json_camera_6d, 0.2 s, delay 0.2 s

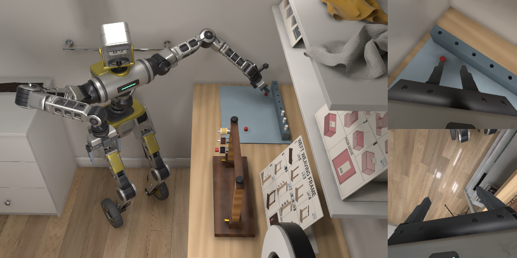R -364 103 1598, 0 73 68, 79 -42 45, 110. L 414 -234 2225, 54 38 75, 37 69 -62, 40. Base. Camera 1437, 0 -73 -68
{"right": {"position": [-0.364, 0.103, 1.598], "rotation": [-0.615, -0.537, 0.577, 0.789, -0.420, 0.449], "gripper": 0.110}, "left": {"position": [0.414, -0.234, 2.225], "rotation": [0.751, -0.618, -0.232, 0.374, 0.688, -0.622], "gripper": 0.040}, "base": [0.000, 0.000, 0.000]}

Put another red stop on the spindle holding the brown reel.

{"right": {"position": [-0.364, 0.103, 1.598], "rotation": [-0.615, -0.537, 0.577, 0.789, -0.419, 0.450], "gripper": 0.110}, "left": {"position": [0.426, -0.251, 2.267], "rotation": [0.769, -0.637, -0.056, 0.459, 0.610, -0.646], "gripper": 0.040}, "base": [0.000, 0.000, 0.000]}
